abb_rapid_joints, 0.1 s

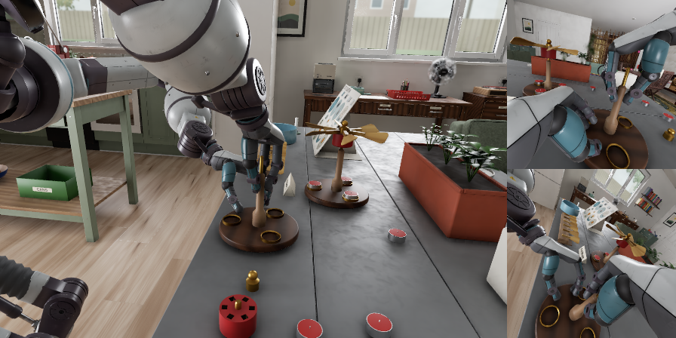R joints 170 38 -139 118 97 -25 26, 696 -72 128, -1 0 -100, 69 72 0, 7, tips 21 41 153, 34 68 155, 9 68 154. L joints -46 130 62 128 9 -38 139, 679 -9 43, 12 -69 -71, -99 -1 -16, 32, tips 23 -32 153, 34 -85 155, 9 -84 155. Torso joints 277. Base. Camera 587 -752 406, 13 93 -34, 99 -12 3
T_ROB_R: MoveAbsJ [169.6,38.2,-138.9,117.7,96.9,-25.4,25.7], vmax, fine, tool0;
T_ROB_R: g_MoveTo 6.9;
T_ROB_R: Set_thumb [20.8,40.6,152.9];
T_ROB_R: Set_index [34.0,67.8,155.0];
T_ROB_R: Set_middle [8.9,68.0,154.3];
T_ROB_L: MoveAbsJ [-46.4,130.3,61.5,128.5,8.7,-37.9,139.1], vmax, fine, tool0;
T_ROB_L: g_MoveTo 32.5;
T_ROB_L: Set_thumb [22.6,-31.6,153.2];
T_ROB_L: Set_index [33.6,-84.6,154.6];
T_ROB_L: Set_middle [9.2,-84.4,154.6];
Set_torso [277.0];
Set_base [0.0,0.0,0.0];

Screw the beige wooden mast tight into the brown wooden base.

T_ROB_R: MoveAbsJ [169.1,38.3,-137.1,120.1,80.7,-31.0,50.3], vmax, fine, tool0;
T_ROB_R: g_MoveTo 0.0;
T_ROB_R: Set_thumb [23.4,51.6,149.9];
T_ROB_R: Set_index [32.9,62.4,153.1];
T_ROB_R: Set_middle [8.2,63.6,152.3];
T_ROB_L: MoveAbsJ [-47.4,130.6,61.5,128.1,7.5,-38.2,139.2], vmax, fine, tool0;
T_ROB_L: g_MoveTo 42.5;
T_ROB_L: Set_thumb [9.7,-22.3,153.2];
T_ROB_L: Set_index [33.7,-84.4,154.9];
T_ROB_L: Set_middle [8.9,-85.1,154.5];
Set_torso [276.1];
Set_base [0.0,0.1,0.0];
